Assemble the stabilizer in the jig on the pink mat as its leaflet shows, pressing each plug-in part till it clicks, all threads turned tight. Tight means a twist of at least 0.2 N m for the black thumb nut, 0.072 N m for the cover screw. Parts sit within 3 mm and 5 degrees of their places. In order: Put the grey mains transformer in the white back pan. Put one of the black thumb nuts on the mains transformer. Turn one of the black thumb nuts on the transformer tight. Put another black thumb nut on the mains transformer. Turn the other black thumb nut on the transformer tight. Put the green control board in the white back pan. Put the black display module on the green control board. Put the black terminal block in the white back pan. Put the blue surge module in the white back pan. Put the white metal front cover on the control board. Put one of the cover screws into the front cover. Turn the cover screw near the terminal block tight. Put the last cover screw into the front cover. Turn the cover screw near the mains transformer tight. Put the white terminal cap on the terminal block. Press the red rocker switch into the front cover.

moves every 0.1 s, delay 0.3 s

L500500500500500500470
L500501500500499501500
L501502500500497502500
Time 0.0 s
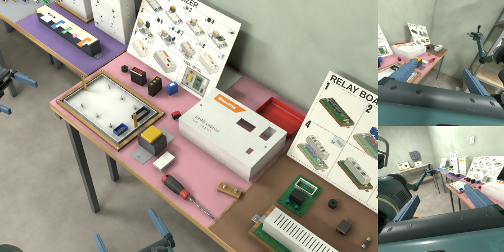C549 R461719375452506587588499548110e449774301 L378744490590507458458497409110e284784472

L501505501501495504500
L502507502501492507500
L502510502501489509500
L503512502501487511500
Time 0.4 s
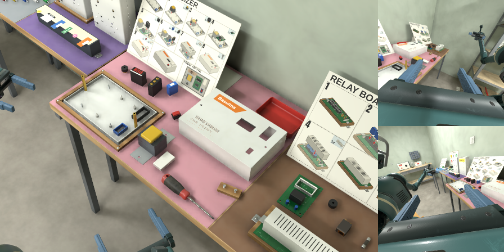C549 R461719375452506587588499548110e449774301 L378745491591509461461496408082e283784472

L503513503502486512500
L502513503502486512500
L502512502501486512500
L502512502501487512500
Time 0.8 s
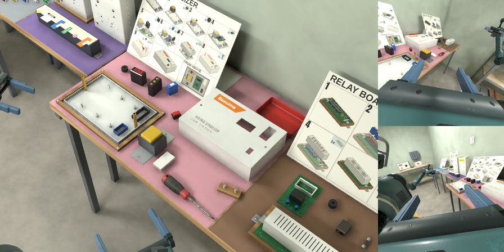C549 R461719375452506587588499548110e449774301 L379749492594524477478494403080e277780471

L501512503502487511500
L500513503502486511500
L501513502501486512500e499483509
L501513502499486512500e507486512
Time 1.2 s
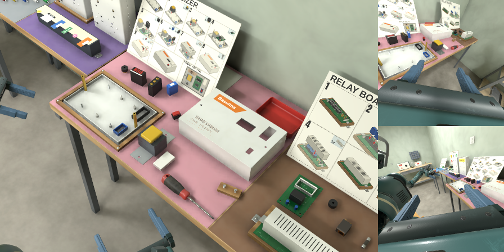C549 R461719375452506587588499548110e449774301 L380754493592539494496494400080e269771472

L500513502498486512500e510492512
L499512501497486511500
L499512501496486510500
L500513501495486510500
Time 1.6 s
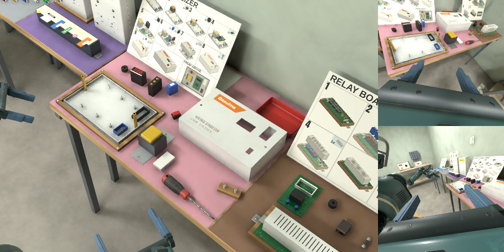C549 R461719375452506587588499548110e449774301 L380760494581556515520496402080e269764476

L500513501494486511500
L500512501494487511500
L499512501494487510500
L499512500494486510500
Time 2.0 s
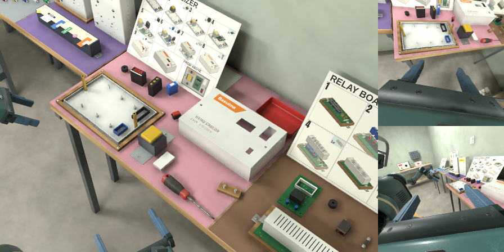C549 R461719375452506587588499548110e449774301 L380765494567569527541496409080e276764481

L499513499493486511500
L499513499493486511500
L499511499494487510500e521493509
L499509499495489509500e516488509
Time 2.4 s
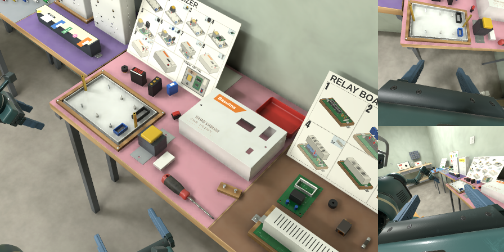C549 R461719375452506587588499548110e449774301 L380771494550581532559495420080e288766486

L499507500497491507500e509487508
L499506500498494504500e506492504
L499503500498497502500e502496502
L500501500499499501500
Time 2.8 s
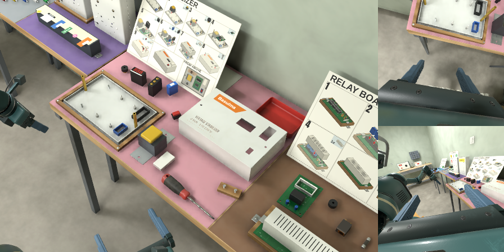C549 R461719375452506587588499548110e449774301 L379775494531589532573499432080e297763489

L500500500
hold
hold
hold
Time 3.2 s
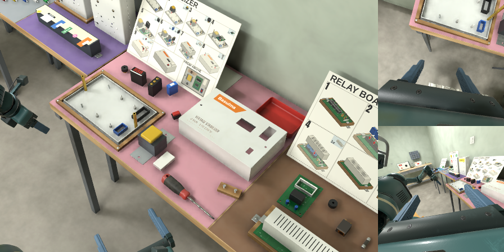C549 R461719375452506587588499548110e449774301 L379776494527591532576500435080e299761491

R500502502499500501500
R500505506497500502500e502500503
R500509510494500503500e504501506
R500512513492500503500e505501507
R499515517490500504500e506501508
R498518520488500505500e507501510
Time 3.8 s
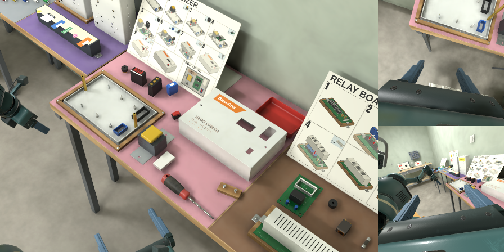C549 R461720376452507587588500548110e450774301 L379776494527591532576500435080e299761490

R498520523486500506500e509501512
R497523525485501506500e509500513
R496525526483502506500e509500513
R494527527481503505500e511499516
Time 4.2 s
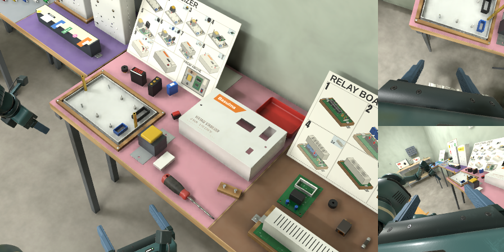C549 R461725383451515586587511548110e452775305 L379776494527591532576500435080e299761490

R493529528480504504500e512498518
R493530528479505504500e512496518
R493530527479506503500e512494519
R493530525479507501500e512493519
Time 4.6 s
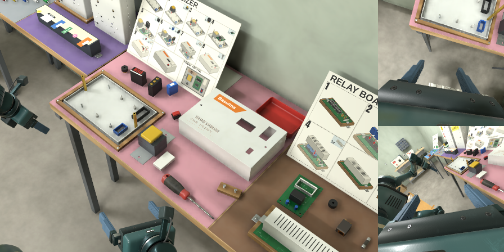C549 R460735394450531581586530542110e457774311 L379776494527591532576500435080e299761490

R493530524479509499500e512492519 L500500500
R495529522479511497500e513489519
R496527519480512496500e512489518
R498526516482513494500e511489518
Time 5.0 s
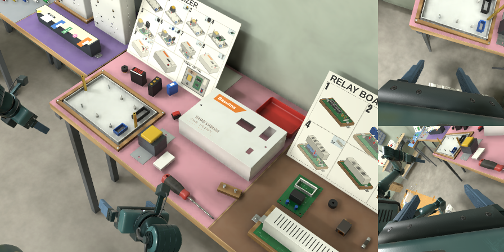C549 R456750407454555570586546520110e462772319 L379776494527591532576500435080e299761490

R500524514484513493500e510488516
R502522512486514492500e509487515
R504520510487515491500e509485514
R505517508489514490500e509484513
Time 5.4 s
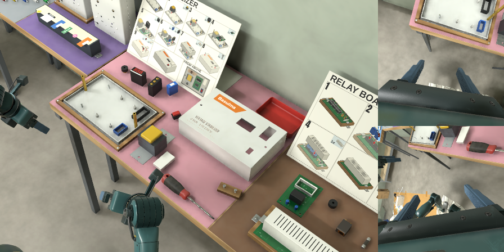C549 R454762416469576557590543491110e467768327 L379776494527591532576500435080e299761491

R507514506492514490500e507486511
R508511505494514490500e506487509
R508509503495513490500e505487509
R509507503496511490500e505487508
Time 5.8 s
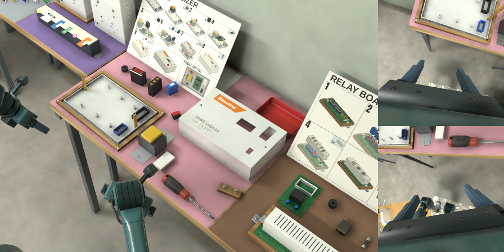C549 R456771421491589544590527465110e471762333 L379776494527591532576500435080e299761490

R508506502498510491500e504489506
R508504501499509493500e503491504
R507502500499507494500e502492504
R505501500499506495500e502493504
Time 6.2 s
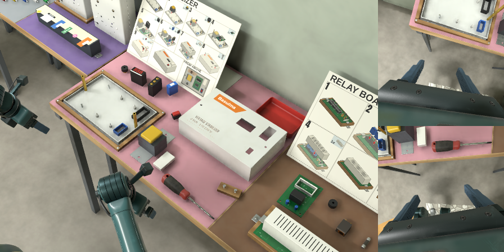C549 R459775422512592536584510446110e473756337 L379776494527591532576500435080e299761490

R503501501500504496500e501496504
R502501500500502498500
hold
hold
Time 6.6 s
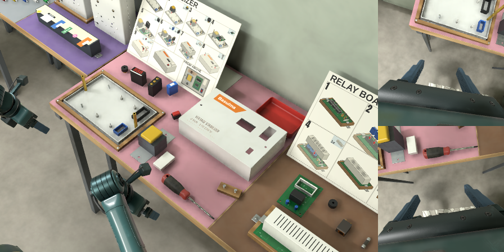C549 R462776423525591533577502437110e475753339 L379776494527591532576500435080e299761490

hold
R500499500 L500499500
R500493500e500491500 L500493500e500492500
R500484501e500482500 L500484500e500484500
R500477500e500477500 L500478500e500478500
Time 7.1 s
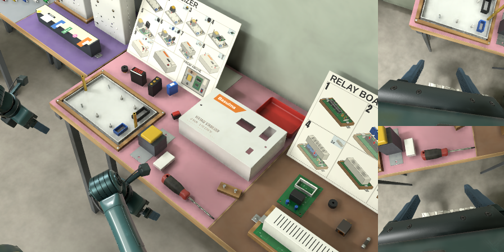C549 R463776423527591532576500435110e475752339 L379776494527591532576500435080e299761490

R500475500e500477501 L500476500e501477501
R500476500e500478501 L500476500e501478501
R500480500e500480500 L500479500e500479500
R500487500e499484499 L500487500e498484499
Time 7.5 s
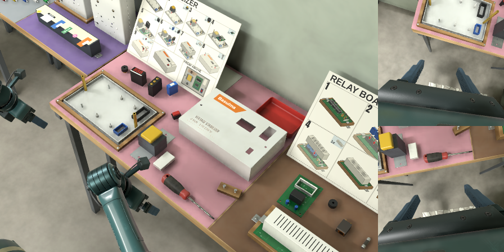C549 R463770423527591532576500435110e475746340 L379770494527591532576500435080e299755491

Re499492500
hold
L500500500
hold
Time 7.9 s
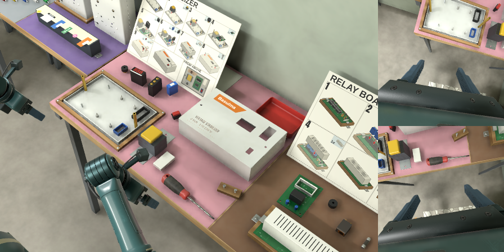C549 R463761423527591532576500435110e475738340 L379761494527591532576500435080e299746491

hold
B501499500
B507496499
B517491499
B527486498
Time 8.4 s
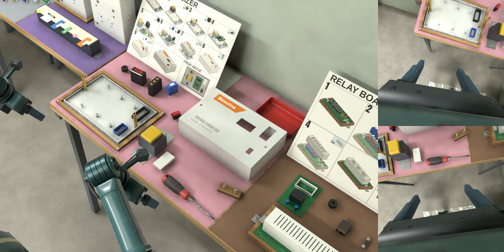C549 R463762423527591532576500435110e475737339 L379761494527591532576500435080e299746490

B536481497
B544477496
B550474496
B555471496
